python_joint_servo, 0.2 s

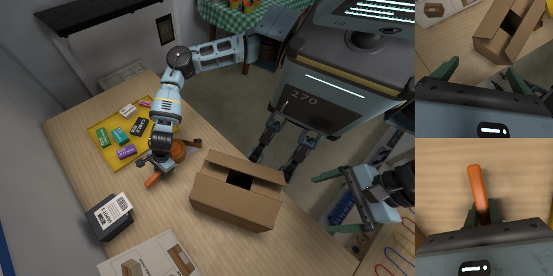R joints 94 54 -97 80 71 -54 40, 593 -400 18, 33 -3 -94, -10 -100 -1, 22. L joints 113 46 -75 118 -88 76 18, 461 108 308, 28 -41 -87, -83 -56 0, 107. Torso joints 463. Base. Camera 709 -77 782, -43 -29 -85, -56 83 0
right.servo_j([1.647, 0.939, -1.688, 1.401, 1.246, -0.945, 0.692])
right.gripper.move(0.022)
left.servo_j([1.979, 0.802, -1.311, 2.066, -1.534, 1.324, 0.316])
left.gripper.move(0.107)
torso.move(0.463)
base.move(0.000, 0.000, 0.000)

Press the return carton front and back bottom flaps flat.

right.servo_j([1.663, 0.974, -1.668, 1.447, 1.243, -0.940, 0.683])
right.gripper.move(0.000)
left.servo_j([1.980, 0.771, -1.315, 2.051, -1.546, 1.324, 0.331])
